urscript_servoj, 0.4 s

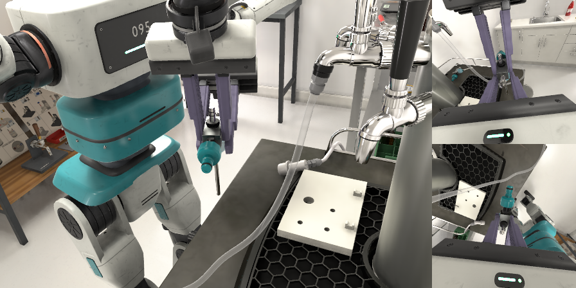R joints 135 34 -119 95 -41 83 108, 417 -126 1132, -13 20 -97, -86 -52 1, 26. L joints 105 29 -102 131 34 -41 -102, 412 -119 1102, 46 -77 -43, -86 -52 1, 32. Torso joints 379. Base. Camera 729 -500 1417, -54 65 -54, 80 60 -7
servoj([2.3570, 0.5892, -2.0783, 1.6496, -0.7101, 1.4546, 1.8856]) # right
rq_move(204) # right
servoj([1.8383, 0.5031, -1.7748, 2.2797, 0.5858, -0.7087, -1.7796]) # left
rq_move(192) # left
set_torso([0.379])
set_base([0.000, 0.000, 0.0000])

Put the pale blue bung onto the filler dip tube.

servoj([2.3515, 0.5926, -2.0822, 1.6590, -0.7155, 1.4437, 1.8865]) # right
rq_move(255) # right
servoj([1.8200, 0.5129, -1.7729, 2.2891, 0.5581, -0.7105, -1.7734]) # left
rq_move(212) # left
set_base([0.000, 0.000, 0.0001])
